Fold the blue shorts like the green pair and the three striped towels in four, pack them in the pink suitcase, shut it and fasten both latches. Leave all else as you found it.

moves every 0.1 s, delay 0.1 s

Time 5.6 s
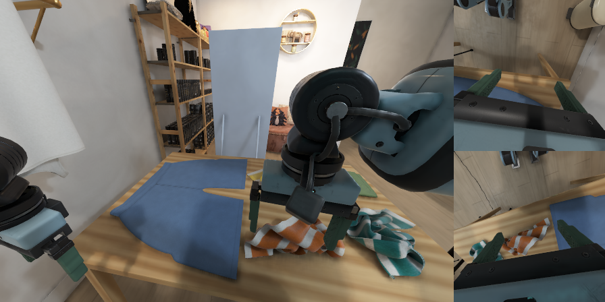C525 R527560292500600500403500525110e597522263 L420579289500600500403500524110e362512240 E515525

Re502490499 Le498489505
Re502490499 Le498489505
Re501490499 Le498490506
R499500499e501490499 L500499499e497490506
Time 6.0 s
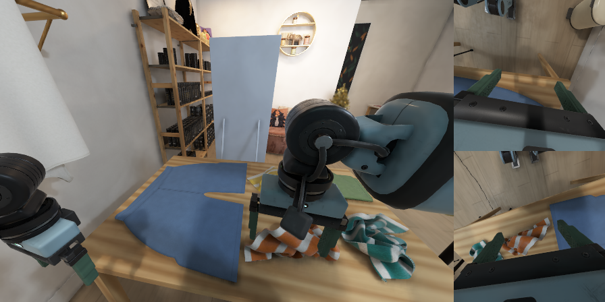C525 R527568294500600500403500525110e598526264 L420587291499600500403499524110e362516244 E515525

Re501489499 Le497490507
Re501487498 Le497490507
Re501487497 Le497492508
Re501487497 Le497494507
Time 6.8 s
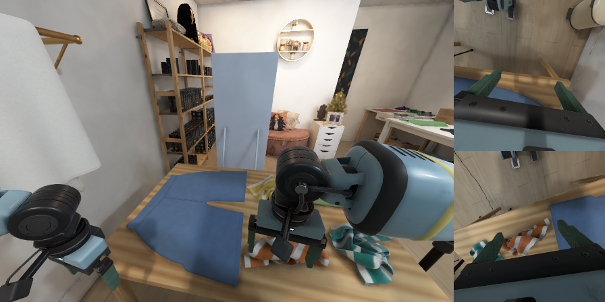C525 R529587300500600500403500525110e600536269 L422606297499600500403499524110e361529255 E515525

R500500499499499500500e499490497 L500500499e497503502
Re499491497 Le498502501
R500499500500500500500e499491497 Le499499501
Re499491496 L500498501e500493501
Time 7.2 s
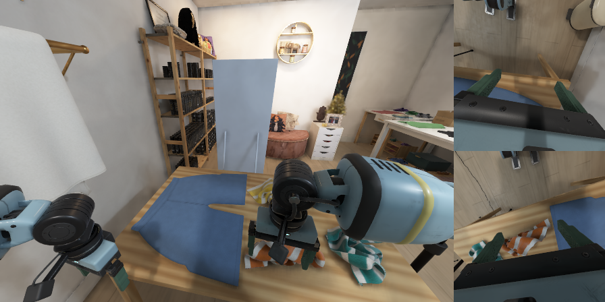C525 R530595303500600499403500524110e600539271 L423614300499600500403499525110e361538260 E515525

Re499493497 Le501490502
Re499493497 Le502488502
R500500499e499495498 Le502489503
Re499495497 L500498500e502490501
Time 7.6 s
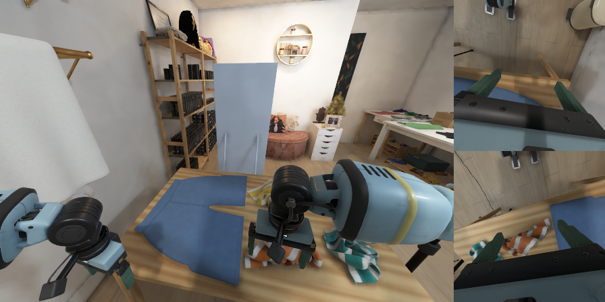C525 R531600306500600499403500525110e600540272 L424619303499600500403499525110e362538264 E515525

R500499500 L500498500e501493501
Le500497500
L500500500
hold
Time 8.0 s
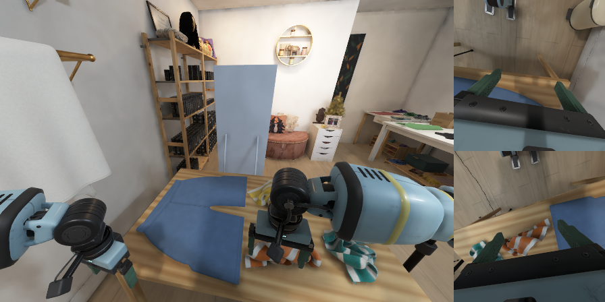C525 R531602307500600499403500525110e600541273 L424620304499600500403499525110e363538266 E515525

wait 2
R500499500 E492500
E472501
E444502
E412503
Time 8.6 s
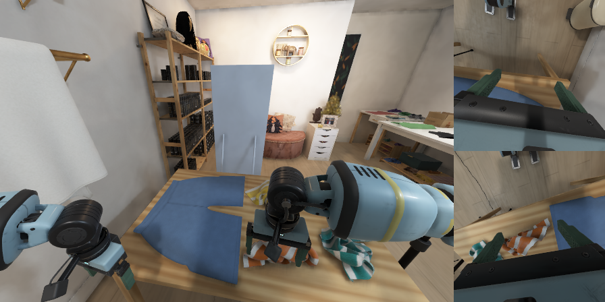C525 R526601309500600499402500519110e597541279 L419620299499600500402499519110e361538257 E512525

E384504
E361504
E344505
E335505
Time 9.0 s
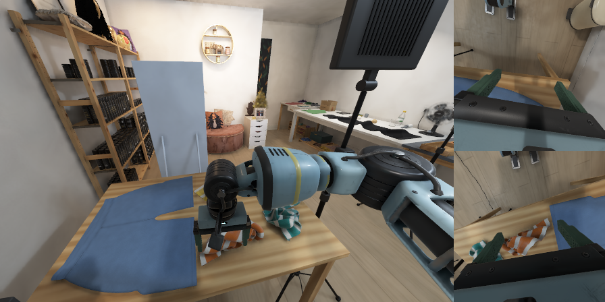C526 R490601312500600499402500478110e568540312 L396620260499600500402499478110e359538199 E488526

E335506
E343506
E359505
E382504
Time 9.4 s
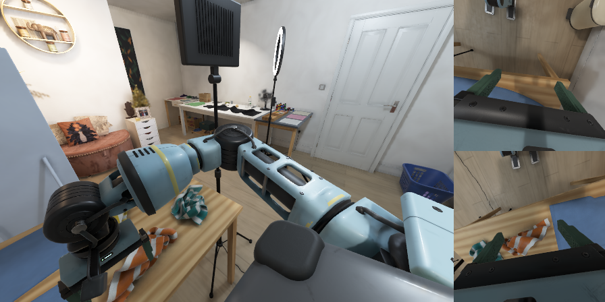C527 R432600279501600500446500416110e486540334 L402619176500600499446499416110e419537106 E443528

E411503
E444502
hold
hold
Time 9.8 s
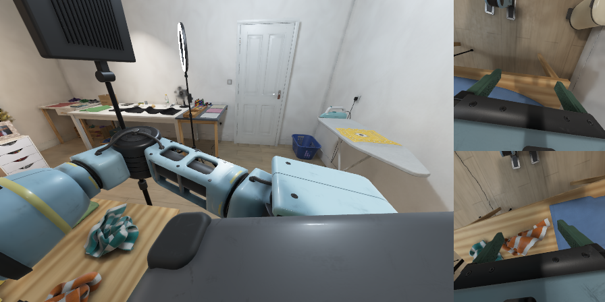C528 R417600249501600500481500402110e447539321 L426618143500600499481499402110e468536084 E422529

hold
hold
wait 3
E506500
E520500
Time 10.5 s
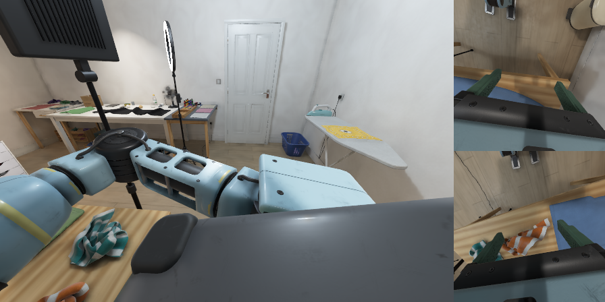C528 R417600248501600500483500401110e445539320 L428618141500600499483499401110e471536084 E421529

E541500
E565500
E589500
E612500
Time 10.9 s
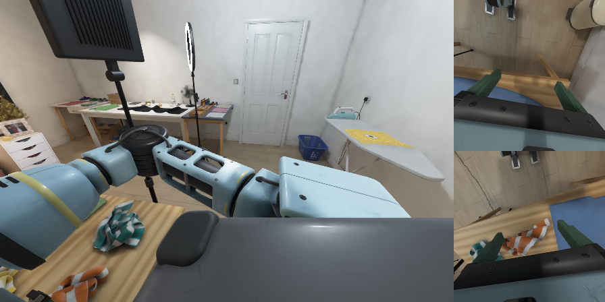C528 R422600263501600500465500406110e464539328 L414618156500600499465499406110e446536091 E431529

E633500
E650500
E664500
E674500
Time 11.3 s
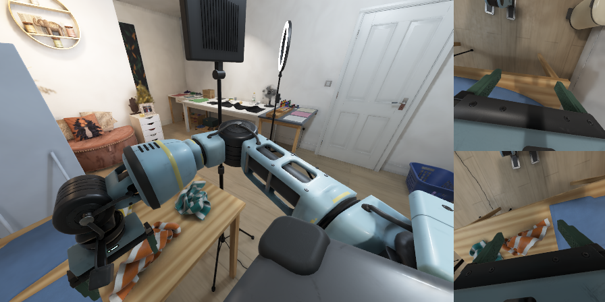C528 R455600299500600499420500440110e526539332 L391618214500600499420499440110e383536142 E464529

E681500
E685500
E684500
E680500
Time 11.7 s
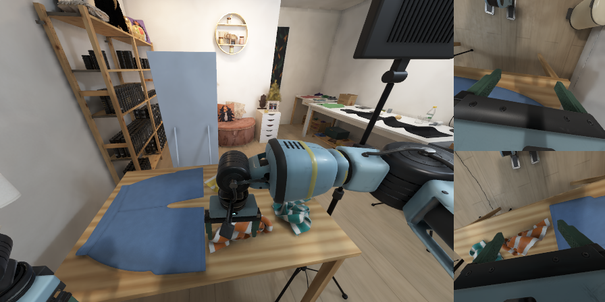C528 R521600310500600499401500513110e594539285 L415618295499600500401499513110e359536249 E508529

E671500
E659500
E643499
E625499
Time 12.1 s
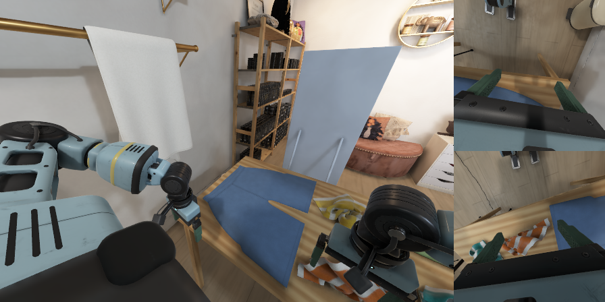C528 R569600281500600499429500570110e611539216 L475618333499600500429499571110e403536331 E546529

E604500
E580500
E554500
E530500
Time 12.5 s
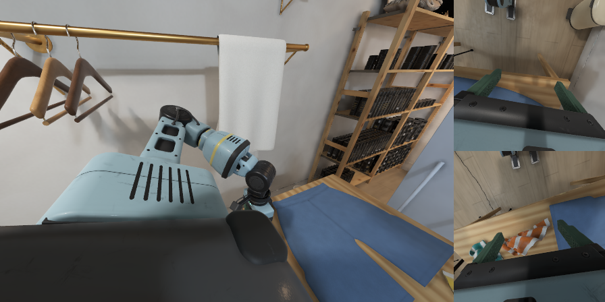C528 R587600243499600500470500595110e594539166 L529618332500600501470499596110e464536364 E574529

hold
hold
hold
hold
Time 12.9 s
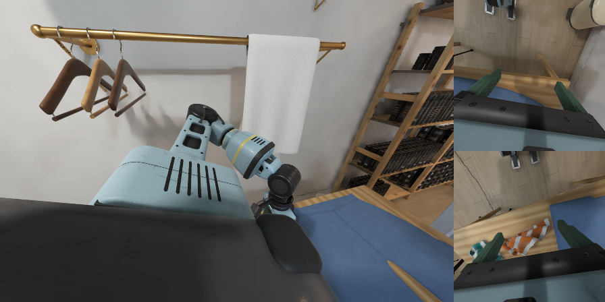C528 R589600234499600500480500598110e588539156 L540618329500600501481499598110e479536368 E580529

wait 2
R498503481
R496507461
R495509452 L500500499
R494509452
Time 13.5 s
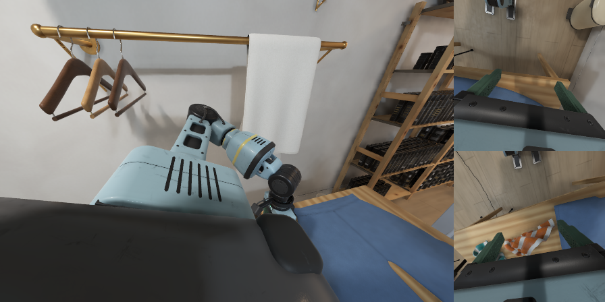C528 R588602223500600500481500598110e586541143 L540618329500600501481499598110e479537367 E580529

R495508453
R495508454e483502455
R495508453e480502455
R495508454500500500500e477504456
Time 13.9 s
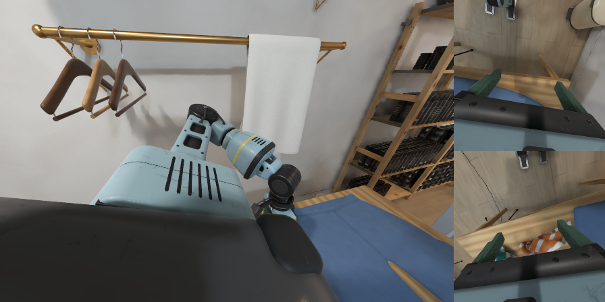C528 R586605203500600500480500598110e579543124 L540619329500600501481499598110e479537367 E580529

R494509454e474506457
R495508454e471505459
R495509454 Le500500500
R496508454
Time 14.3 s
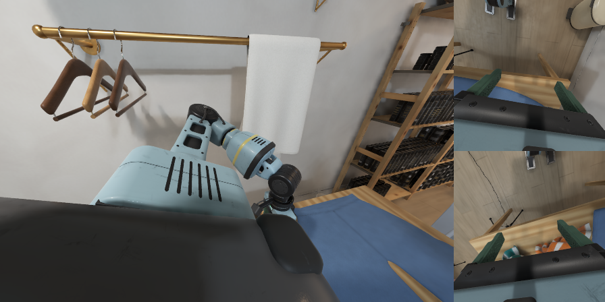C528 R584609183499600500480500598110e567545105 L540618329500600501481499598110e479537368 E580529

R496508454
R495509454
R495509454
R495508454
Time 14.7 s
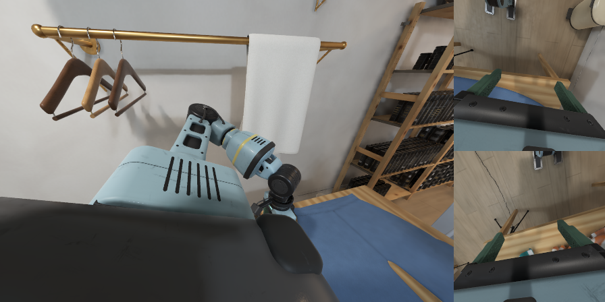C528 R582613163500600500480500598110e549548091 L540618329500600501481499598110e479536368 E580529

R495508454
R496508457
R498505473
R500502491
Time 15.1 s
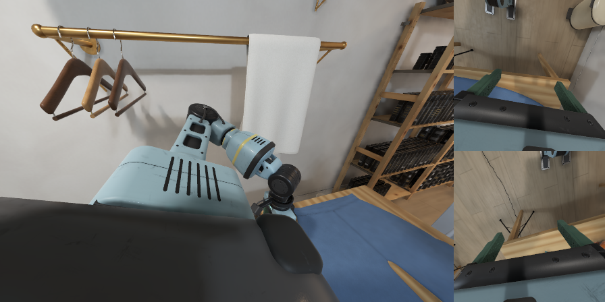C528 R581616146499600500480499598110e536550084 L540618329500600501481499598110e479536368 E580529

R501500500
hold
E499500
E486503
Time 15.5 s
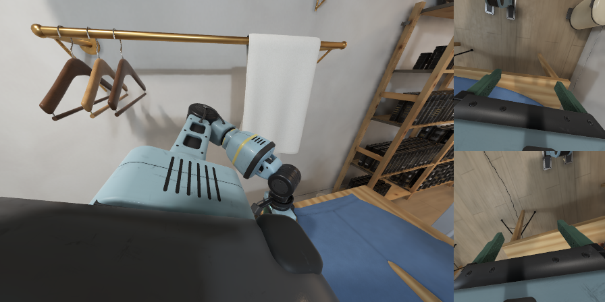C528 R581616144499600500480500598110e534550083 L540618329500600501481499598110e479536367 E580529

E461507
E429513
E398518
E372523
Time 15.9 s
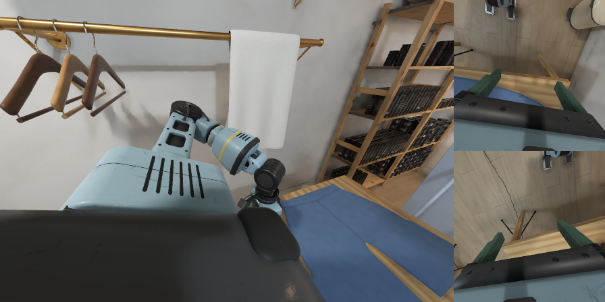C530 R591616155499600500468500595110e552550089 L526618333500600501468499595110e460536363 E572530

E353526
E344528
E345528
E356526
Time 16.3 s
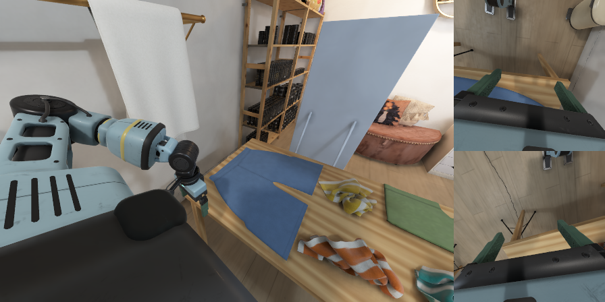C536 R615613227500600500416500554110e626547151 L453615326499600500416499554110e383533309 E534537

E377522
E405517
E440511
hold
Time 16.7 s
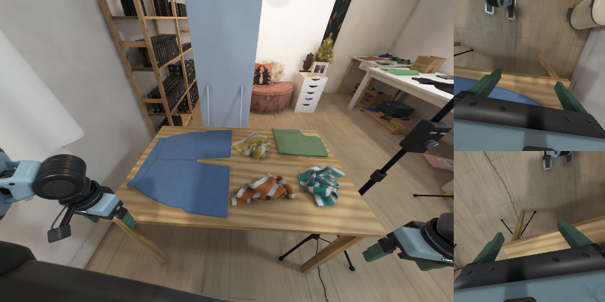C541 R602611280500600499400500509110e647545218 L412613294499600500400499509110e358531246 E506542

hold
hold
hold
hold
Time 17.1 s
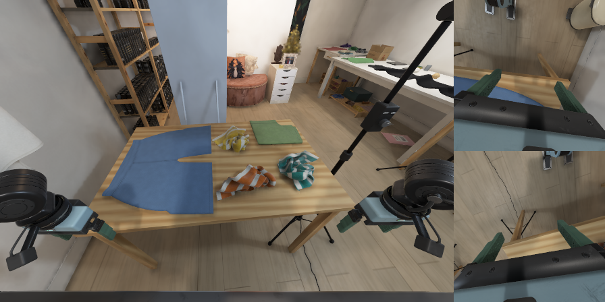C543 R596610291500600499400500499110e647544234 L406612284499600500400499499110e357530231 E500543

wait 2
E500512
E500538
E500569
E500589
E500588
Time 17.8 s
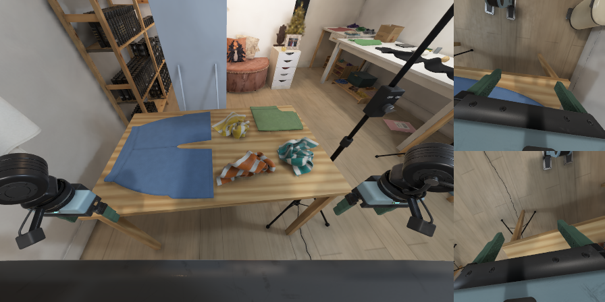C552 R596606294500600499400500499110e647540236 L406609287499600500400499499110e357527234 E500553

E500564
hold
hold
hold
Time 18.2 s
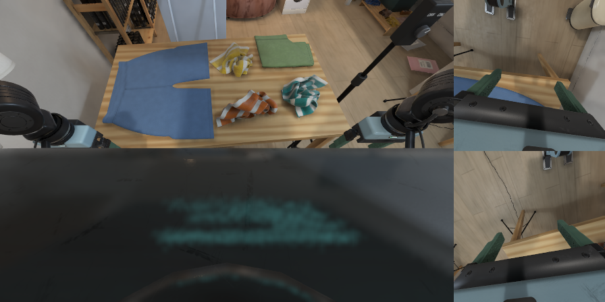C567 R596602299500600499400500499110e647536241 L406604292499600500400499499110e357522239 E500568

hold
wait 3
L500500501
L499500503502499499500
L498500507504499499500e499503496
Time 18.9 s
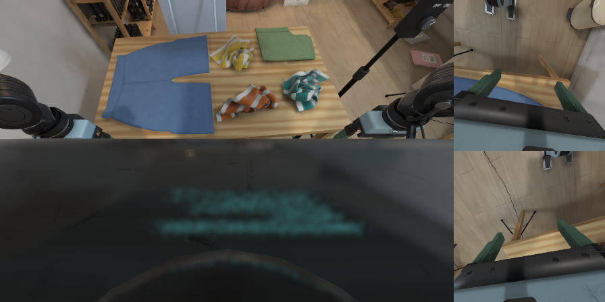C568 R596602299500600499400500499110e647536241 L406604293499600500400499499110e357523239 E500569

L498501512506500499500
L497501517508500499500
L496501522510499498500e498508494
L494498527513499498500e499508494
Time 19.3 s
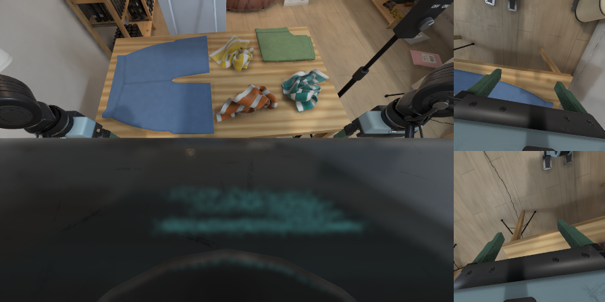C568 R596602299500600499400500499110e647536242 L405605299501599510400501498110e356525238 E500569

L494497531515500498500e498510493
L494496534517500498500e499514493
L493494537519501498500e499515493
L493492540521502498500e497517494
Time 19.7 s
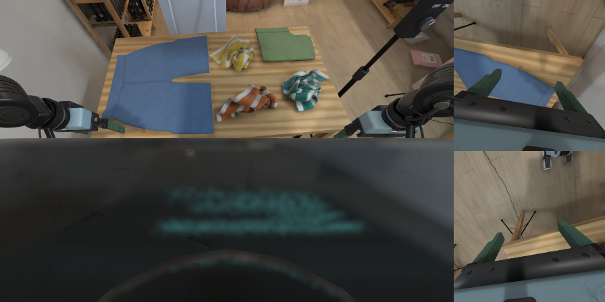C568 R596602299500600499400500499110e647536242 L402603312504595532400505498110e355530234 E500569

L494488542522503499500e498519495
L496487543523504499500e499522497
L498483544524505499500e501522497
L501480543525506500500e501523499
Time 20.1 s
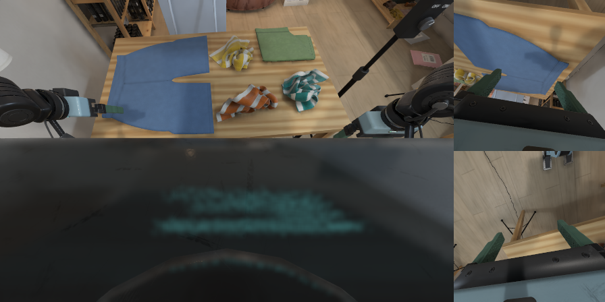C568 R595602299500600499400500499110e647536242 L399598330508579561400506505110e355538233 E500569

L505477542526508501500e502524502
L509474540526510502500e503524505
L515473537526512503500e504524508
L522473533526514503500e506526511
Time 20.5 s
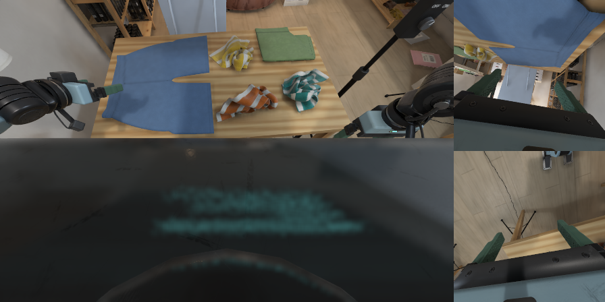C568 R596602299500600499400500499110e647536242 L401588347516552584402499519110e356549235 E500569

L529470529527516505500e508525515
L536473524526518507500e509525518
L544473520525519508500e511523522
L551475514525521510500e512521525
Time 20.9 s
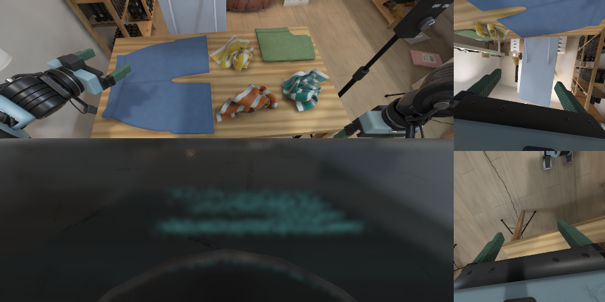C568 R596602299500600499400500499110e647536242 L412577358532524592409482537110e359557240 E500569

L557478508525523512500
L561485502523525514500
L564487496523526516500e516509533
L565495491521526518500e518507533
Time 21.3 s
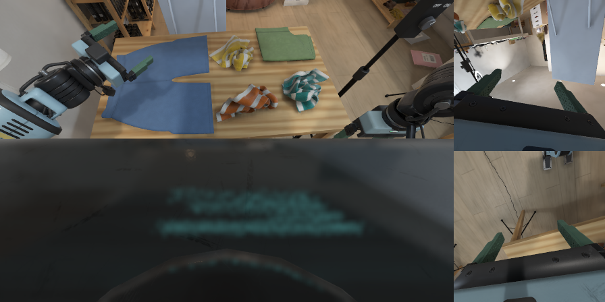C568 R596602299500600499400500499110e647536242 L435568363560501580430452553110e365564252 E500569

L564503487520527520500e519504534
L560508484519527522500e519498535
L555515482518526524500e519494535
L548520482517526526500e520490534
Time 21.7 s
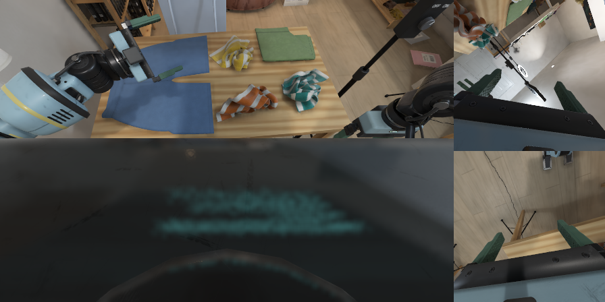C568 R596602299500600499400500499110e647536242 L466569357588505546478417552110e374565271 E500569

L540526483517525528500e521487533
L530528486516523529500e521483531
L521531490515521530500e520481530
L511530496514520530500e520479528
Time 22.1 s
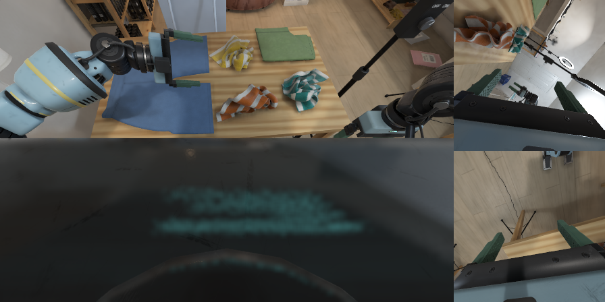C568 R596602299500600499400500499110e647536242 L481579351593532521524409533110e381561281 E500569

L502529500513517531500e520479525
L495523506513515530500e520476522
L489520510512513530500e519476519
L484515513511510529500
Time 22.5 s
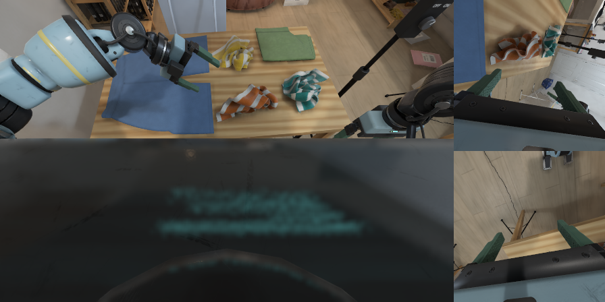C568 R596602299500600499400500499110e647536242 L483591351574567508567426504110e389552292 E500569

L481510516511508527500
L479505517510507525500
L478501518509505523500
L479497518508504521500
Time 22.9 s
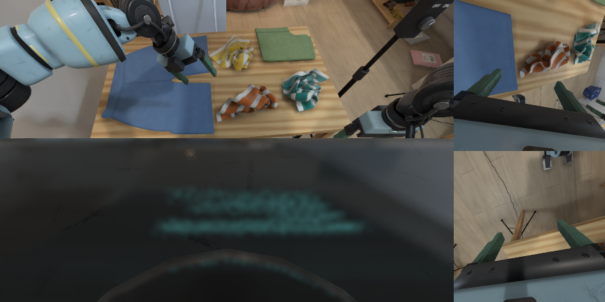C568 R596602299500600499400500499110e647536242 L474595358539591513592464483110e398540299 E500569

L481495516508503518500
L483493514507502516500
L485493512506501513500
L489493509504500510500
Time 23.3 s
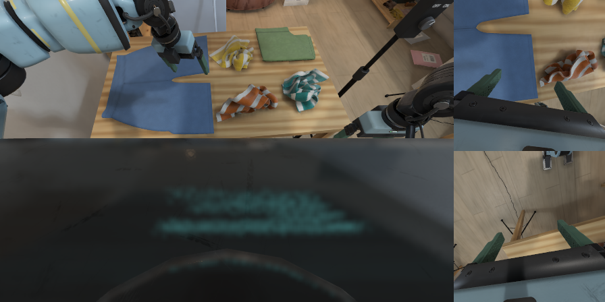C568 R596602299500600499400500499110e647536242 L466593365514597522597491477110e402534302 E500569

L493496506503500507500
L496497504
hold
L499499501500500500500
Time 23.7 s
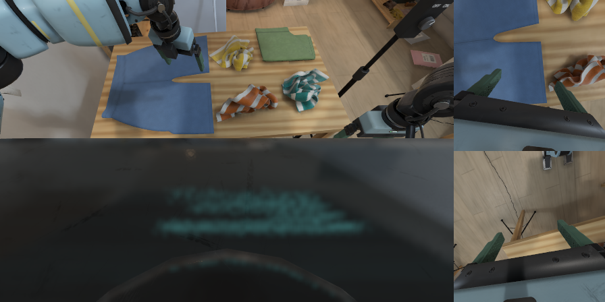C568 R595602299500600499400500499110e647536242 L463591367506597525597500477110e403533302 E500569

L500500500
hold
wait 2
R499499506501508500500
R498498512502516500500
